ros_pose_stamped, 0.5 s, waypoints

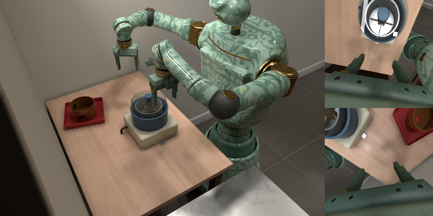R 438 -364 990, -1 0 -100, 79 -62 -1, 80. L 442 -8 1024, 1 -2 -100, -100 0 -1, 80. Base. Camera 877 724 1695, -38 -66 -65, -85 52 -3
right_pose: {position: {x: 0.4382, y: -0.3639, z: 0.9899}, orientation: {x: -0.899, y: -0.438, z: 0.002, w: 0.002}}
right_gripper: {position: 0.0804}
left_pose: {position: {x: 0.4415, y: -0.0081, z: 1.0243}, orientation: {x: 0.705, y: -0.709, z: 0.009, w: 0.002}}
left_gripper: {position: 0.0796}
base: {forward: 0.0000, left: 0.0000, turn_left: 0.000}

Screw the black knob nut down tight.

right_pose: {position: {x: 0.4384, y: -0.3639, z: 0.9898}, orientation: {x: -0.899, y: -0.438, z: 0.003, w: 0.001}}
left_pose: {position: {x: 0.4359, y: 0.0350, z: 1.0318}, orientation: {x: 0.705, y: -0.709, z: 0.005, w: 0.002}}
base: {forward: -0.0001, left: 0.0000, turn_left: 0.000}
